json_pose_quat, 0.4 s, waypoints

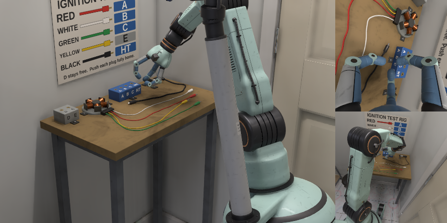R 513 -88 886, 40 43 -81, 92 -21 34, 26, tips 0 -21 133, 18 10 132, -18 10 133. Base. Camera -608 1129 1480, 58 -71 -40, -77 -64 1
{"arm": {"position": [0.513, -0.088, 0.886], "rotation": [0.033, -0.714, -0.629, -0.306], "gripper": 0.026, "thumb": [0.000, -0.021, 0.133], "index": [0.018, 0.010, 0.132], "middle": [-0.018, 0.010, 0.133]}, "base": [0.000, 0.000, 0.000]}

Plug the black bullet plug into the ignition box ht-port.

{"arm": {"position": [0.517, -0.083, 0.850], "rotation": [0.050, -0.735, -0.615, -0.281], "middle": [-0.019, 0.011, 0.133]}}
